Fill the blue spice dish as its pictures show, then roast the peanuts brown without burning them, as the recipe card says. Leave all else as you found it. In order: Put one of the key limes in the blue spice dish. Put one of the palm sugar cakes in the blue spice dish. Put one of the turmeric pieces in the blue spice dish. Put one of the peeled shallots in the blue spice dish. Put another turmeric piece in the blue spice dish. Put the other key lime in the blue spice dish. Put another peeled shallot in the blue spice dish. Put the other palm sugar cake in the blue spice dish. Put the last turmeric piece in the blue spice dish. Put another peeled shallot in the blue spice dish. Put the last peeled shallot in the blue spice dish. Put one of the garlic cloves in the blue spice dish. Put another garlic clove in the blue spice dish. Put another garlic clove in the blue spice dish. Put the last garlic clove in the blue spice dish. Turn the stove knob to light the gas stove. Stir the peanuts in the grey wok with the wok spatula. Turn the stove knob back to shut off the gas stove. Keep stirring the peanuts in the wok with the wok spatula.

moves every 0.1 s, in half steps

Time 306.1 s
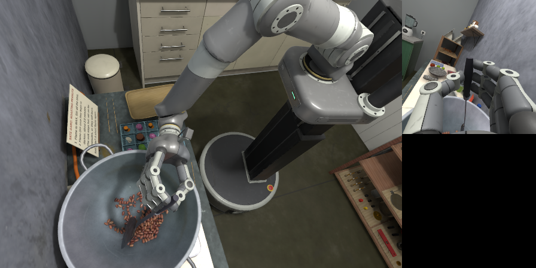C558 R510631283503487401408460502009t500481676i530515677m500514677r470513677e548550357

R530470500507496483500
R526454500507496485500
R526452500507496485500
R528458498509498483500
R530462496509498483500e542448497
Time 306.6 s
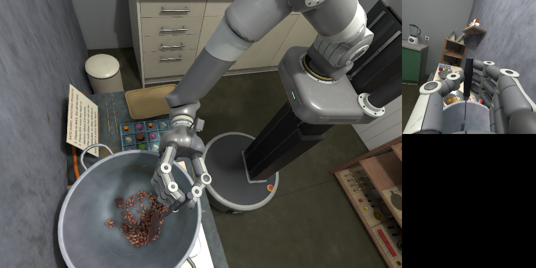C558 R518621282504494400403475498009t500481676i530515677m500514677r470513677e557536358

R530466496509498483500
R528478496509498483500
R522494498509498485500
R500524500506500498500
R478548502503500512500
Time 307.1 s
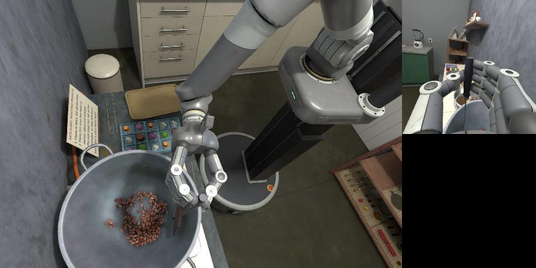C558 R524619282505502400401487495009t500481676i530515677m500514677r470513677e563529357

R464550505501500518500e473544482
R464538507501500520500
R470526504501500520500
R468522504503500518500m500480490
R466520504503502518500
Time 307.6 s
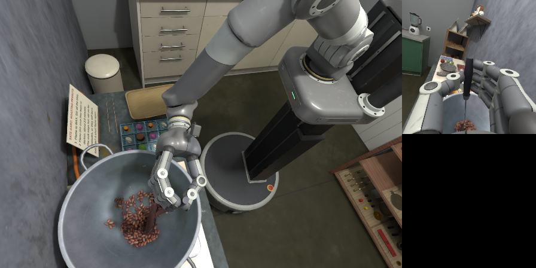C558 R515629283505504400405471494009t500481676i530515677m500514677r470513677e557539354

R466514504503502520500
R470496506505502518500
R474478506509500513500
R478474506515498511500
R478480506521500509500e535470479
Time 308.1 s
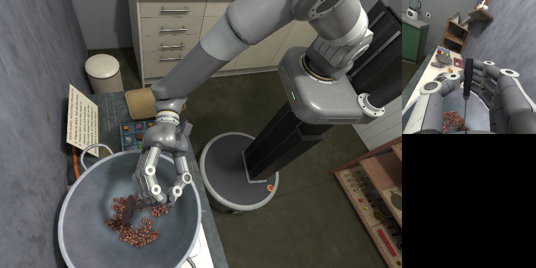C558 R506628284504512401410458491009t500481676i530515677m500514677r470513677e559537353

R476484508523500508500e536474477
R477490510523498510500
R475500514523498510500
R481510513519500509500
R504522502508502499500
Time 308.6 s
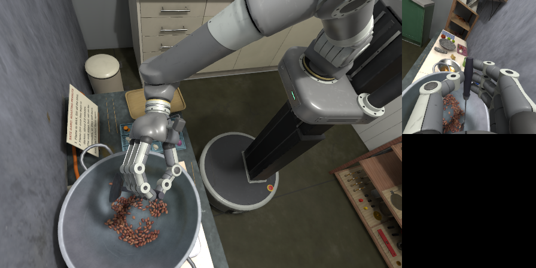C558 R500627287503532405414453481009t500481676i530515677m500514677r470513677e566533348

R527528490497504488500
R537522487491504485500
R535508489489504485500
R535496491489504483500
R535488491491504483500e502492504
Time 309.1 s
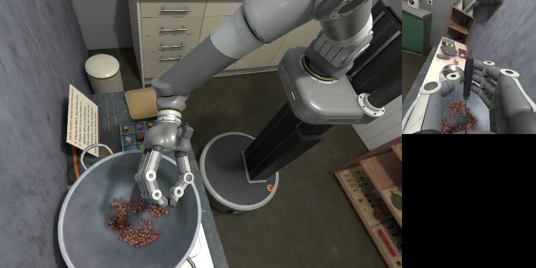C558 R509631284504525403407465488009t500481676i530515677m500514677r470513677e564534349

R533480492489502485500
R531472492485500487500
R522464496481500489500
R516462501477500494500
R518472499473500494500
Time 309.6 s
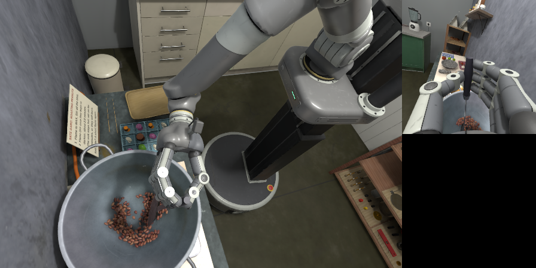C558 R516623283504509401404474494009t500481676i530515677m500514677r470513677e563531354

R520482499471500492500
R518486499471498492500e463532521
R516484499470498494500
R518492497471498494500
R516498497475498494500
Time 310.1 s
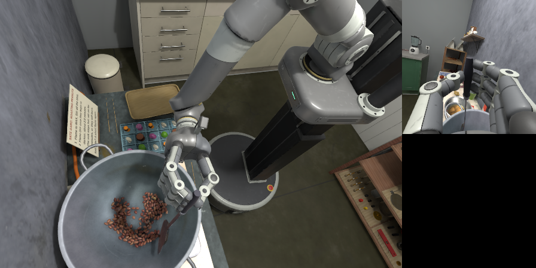C558 R521618282505482402402480499009t500481676i530515677m500514677r470513677e554539360

R510500497486498497500
hold
R502498500498500500500
hold
hold
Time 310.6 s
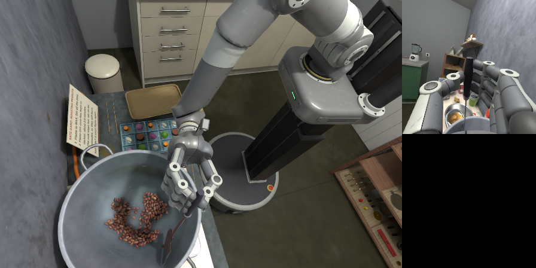C558 R523618281505475403402482500009t500481676i530515677m500514677r470513677e551542362

hold
hold
hold
R486528499505504508500
R472554500509508513500
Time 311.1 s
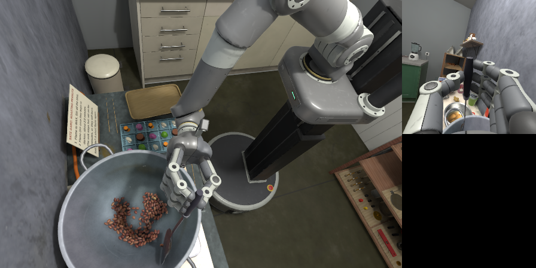C558 R521620281504477403402479501009t500481676i530515677m500514677r470513677e550544361

R466552502509506515500e494530476
R466534502509504517500r500487495
R468522504511504517500
R468518504511506517500
R466510504511506517500
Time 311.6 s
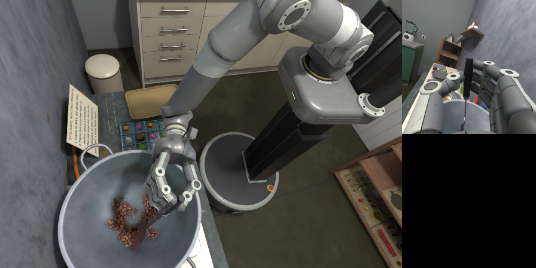C558 R512631282502487401407464503009t500481676i530515677m500514677r470513677e550549356

R468500504511504515500
R470482504511502515500
R474470506513502513500
R472474506515502513500
R468488506515502515500e522482478
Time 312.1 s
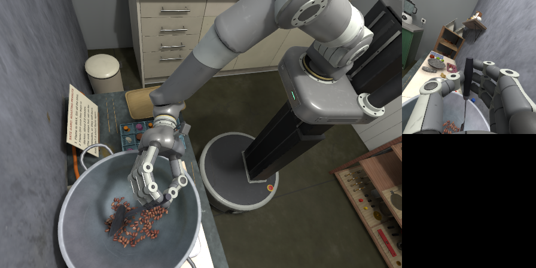C558 R504627283501499400413452499009t500481676i530515677m500514677r470513677e554543354

R466506506515502515500
R472518504515502513500
R498526502508502501500
R526524498499500488500
R538516495497500482500
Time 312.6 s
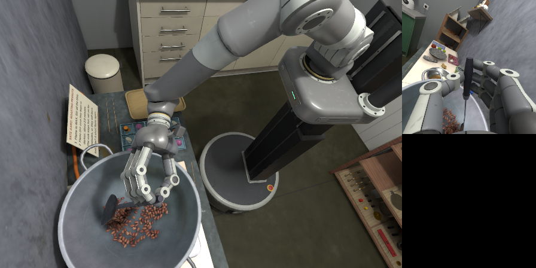C558 R501632284501508400414449495009t500481676i530515677m500514677r470513677e556544350

R536504495499500482500
R536494495499500482500
R536490495497500482500
R534488498497500482500e512484501
R534482496499498482500
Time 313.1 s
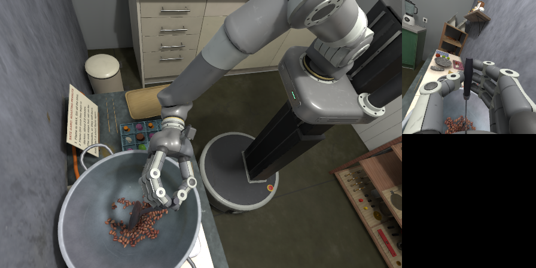C558 R511631283501506400407465497009t500481676i530514677m500514677r470513678e558540351

R530464496503498486500i500487495r500486494
R524448496507500487500
R522452498513500485500
R524464496517500483500
R524470494517502485500
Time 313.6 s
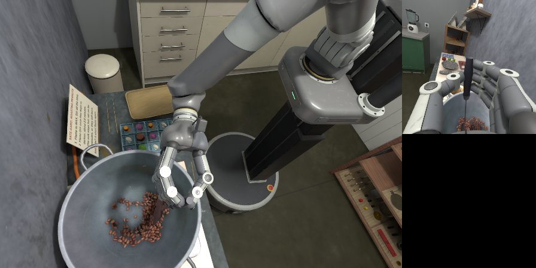C558 R518620282503514401402479494009t500481676i530515677m500514677r470513677e569527352

R524470496517502485500e556454498
R524474498517502485500
R518488499515502489500
R496524500506498502500
R476556504499496512500
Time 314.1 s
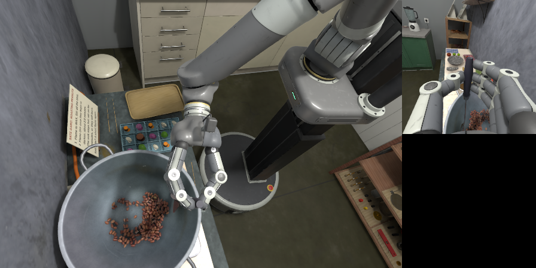C558 R523618281503526404401489494009t500481676i530515677m500514677r470513677e578520352

R464560507497496518500
R466542506495496520500e461546483
R469528508495496520500e467540486
R466522506495496520500e471534492
R464518507495498520500
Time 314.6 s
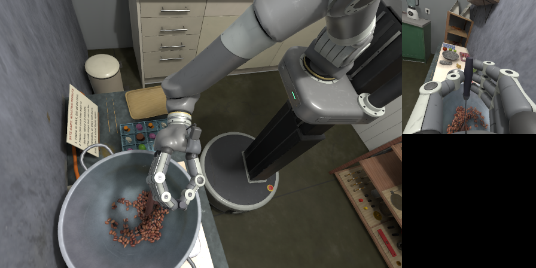C558 R513629283503523403405471490009t500481676i530515677m500514677r470513677e567532348

R467512508493498519500
R476488506487500515500
R484470501481500513500
R486478499477500512500
R484496499475500512500
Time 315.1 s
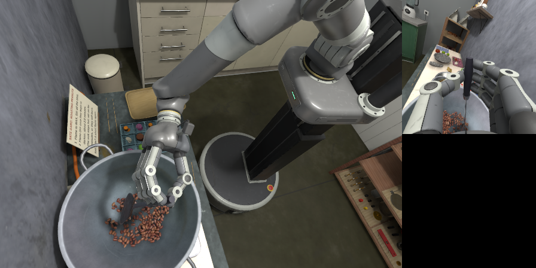C558 R507627283501512401410458494009t500481676i530515677m500514677r470513677e559537352

R482504497473500512500
R482506495471500512500e453556519
R483514493473502512500e455564515
R485520491477502512500e461564513
R490514495484502507500
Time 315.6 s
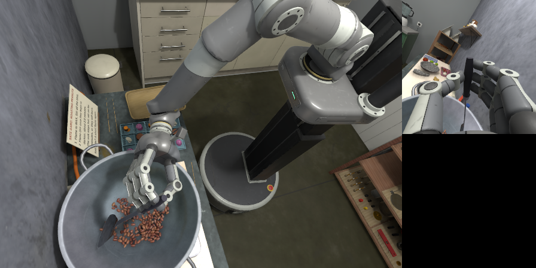C558 R501629282501484401415447507009t500481676i530515677m500514677r470513677e547553357

hold
hold
hold
hold
hold
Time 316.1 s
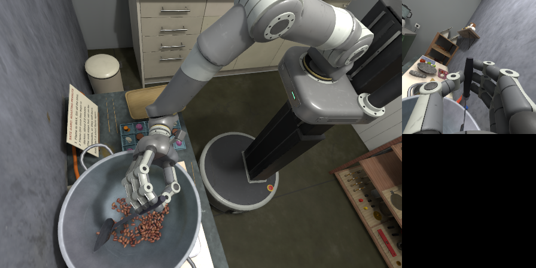C558 R501630282501482402416447509009t500481676i530515677m500514677r470513677e546555357

hold
R516510501502498494500
R530520504505496488500
R536512503505496484500
R536498503505496482500
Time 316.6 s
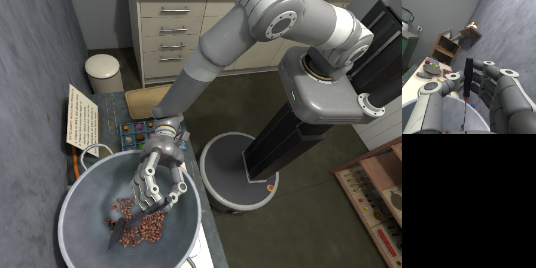C558 R506632282501484401411454506009t500481676i530515677m500514677r470513677e547554357

R536490501507496481500
R534482500507496483500e523464490
R530468500507496485500
R526454498507496485500
R526452498507498483500
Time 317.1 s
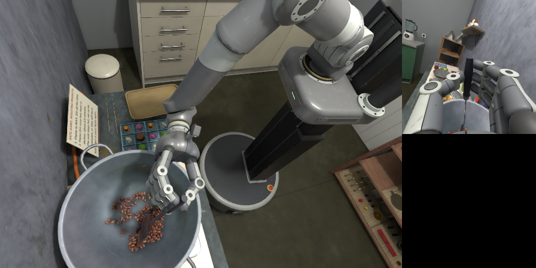C558 R515626282502491400405469501009t500481676i530515677m500514677r470513677e554542357

R528458500507498483500
R530462498509498483500
R528466496509498483500i500485494r500487495
R528478496509498483500e536464495
R522494496509498485500
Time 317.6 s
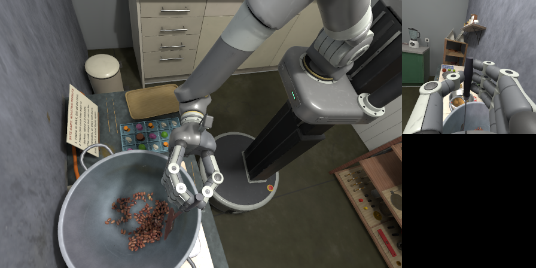C558 R523617281502499400401486498009t500481676i530515677m500514677r470513677e564528357

R502522498506498498500
R478548502503500512500
R466550504501500518500
R466538506501500520500
R468526506503500520500
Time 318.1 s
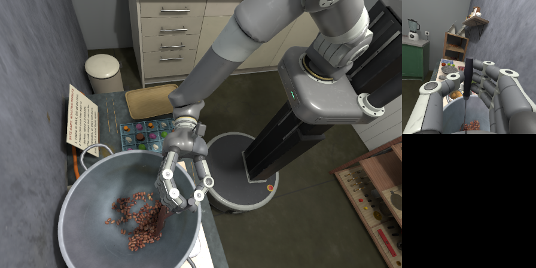C558 R518626282503503400403477496009t500481676i530515677m500514677r470513677e559535355

R468522506503502518500e491522485
R466520506503502518500
R468514504503500518500
R470498504505500516500
R474480506509500513500
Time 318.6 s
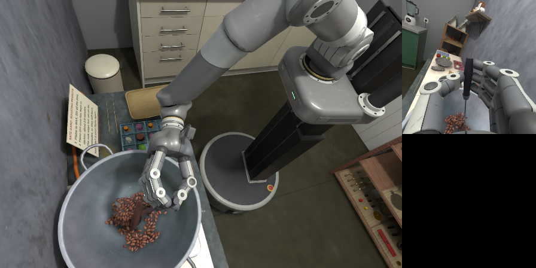C558 R509631283502507400408462496009t500481676i530515677m500514677r470513677e557540352

R478474506515500511500
R480478505521500509500
R478484508523500508500
R477490512525500510500e535480479
R479502514523498510500
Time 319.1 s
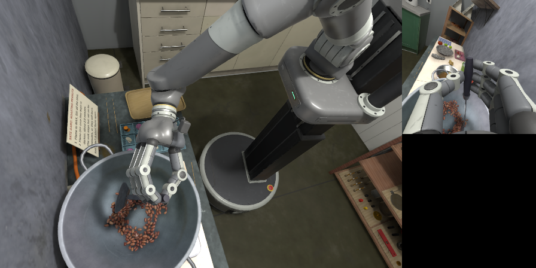C558 R503626285501525403412455487009t500481676i530515677m500514677r470513678e565533349

R485512511521498507500
R502522502508502497500
R525528492495504488500
R537520487489504485500
R535504487489504485500
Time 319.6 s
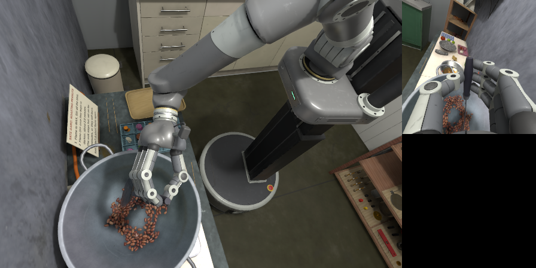C558 R506632285502529404409460486009t500481676i530515677m500514677r470513678e566534347

R535494489491504483500
R535488491491504483500e502492504
R532476494487502487500e503490508
R526466494483502489500
R520464497479500491500
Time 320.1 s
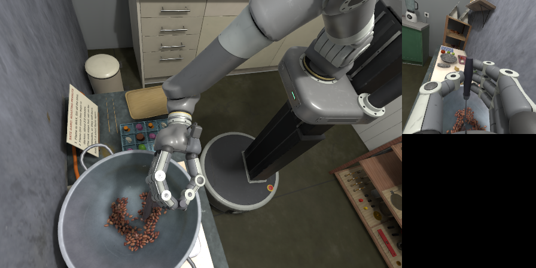C558 R514626282502517401404472494009t500481676i530515677m500514677r470513678e566531350

R518466499475500494500
R518476499471500494500
R520484497470498494500
R518486497471498494500
R518484499471498494500
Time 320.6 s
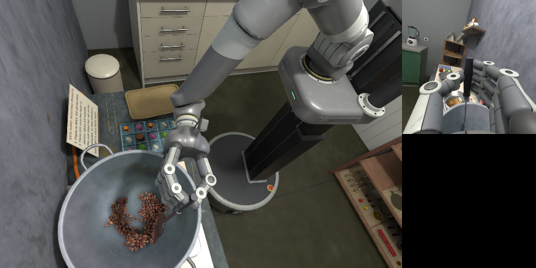C558 R520619281502491400403478500009t500481676i530514677m500514677r470513678e558535358

R518488497471498494500e463538519
R516492495475496494500e467540514
R510498495486498495500e479526510
R502500500494500498500
hold
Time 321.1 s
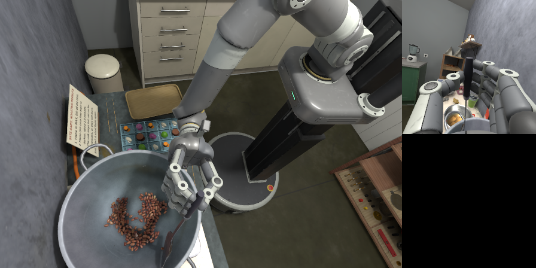C558 R523617281503474404402482502009t500481676i530515677m500514677r470513678e551542361

hold
hold
hold
hold
R486528505505500508500
